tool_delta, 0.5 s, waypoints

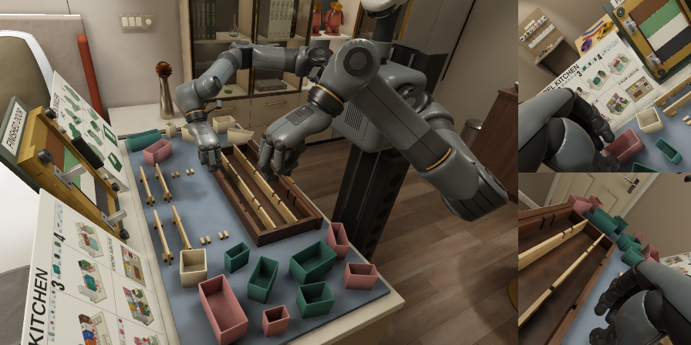R -109 532 808, 4 100 -5, 47 -6 -88, 15, tips 17 31 123, 25 63 125, 6 63 124, -13 40 67. L 62 322 483, 0 100 0, 89 0 45, 15, tips 17 -31 123, 25 -63 124, 6 -63 125, -13 -41 66. Base. Camera 632, 4 56 83, 100 -7 0

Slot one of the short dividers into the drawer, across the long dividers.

R447475499500496569501t500500500i500500500m500500500r500500500 L500500500500500500501t500500500i500500500m500500500r500500500 B500500500
